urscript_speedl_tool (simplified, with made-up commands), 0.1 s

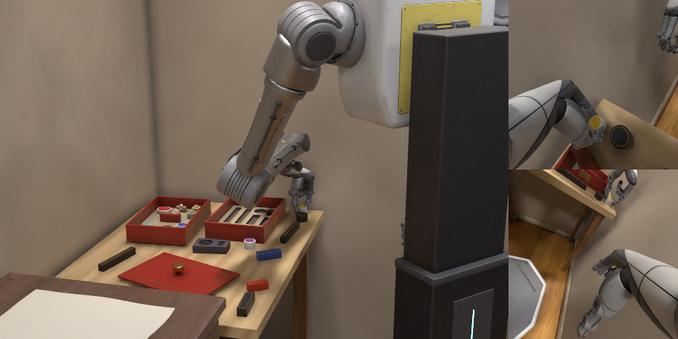R 455 753 1794, 11 99 -8, -76 13 63, 104, tips 9 -10 133, 25 112 135, 7 113 135, -11 113 131. L 127 695 1945, 2 100 2, -66 3 -75, 15, tips 15 -26 134, 17 -68 135, 7 -47 79, -11 -43 70. Base. Camera 1519, -1 29 96, 100 2 0

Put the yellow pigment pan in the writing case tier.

right: speedl(in_tool([0.000, 0.000, 0.000, 0.00, 0.00, 0.00]), a=5)
right: rq_move(0)
right: set_thumb([0.000, 0.000, 0.000])
right: set_index([0.000, 0.000, 0.000])
right: set_middle([0.000, 0.000, 0.000])
right: set_ring([0.000, 0.000, 0.000])
left: speedl(in_tool([0.000, -0.002, -0.004, 0.00, 0.00, 0.00]), a=5)
left: rq_move(254)
left: set_thumb([0.000, 0.000, 0.000])
left: set_index([0.000, 0.000, 0.000])
left: set_middle([0.000, 0.000, 0.000])
left: set_ring([0.000, 0.000, -0.015])
set_base([0.000, 0.000, 0.00])
